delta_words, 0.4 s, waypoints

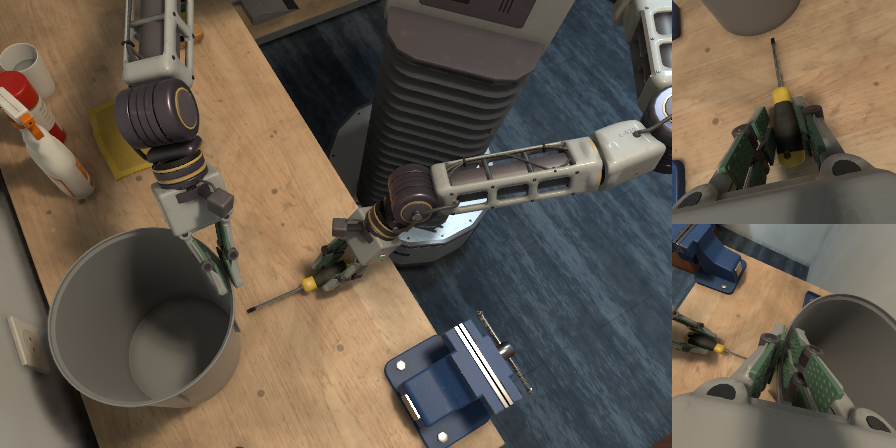R -120 709 236, 27 76 -59, -86 -9 -50, 10. L 40 925 315, -51 82 -27, -47 0 88, 33. Camera 972, 5 91 40, 100 -5 0

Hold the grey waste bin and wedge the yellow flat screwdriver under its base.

R down 1 near 1 tipaway 0 close 10 L left 4 down 6 near 2 tipaway 0 close 18
